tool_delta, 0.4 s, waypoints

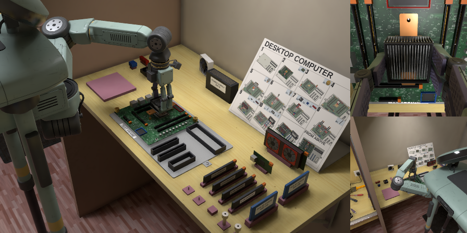R -50 835 1221, 0 100 0, 59 0 -81, 57. Base. Camera 1761, 0 60 80, 100 0 0

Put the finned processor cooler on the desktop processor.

R500500506500500500490 B500500500
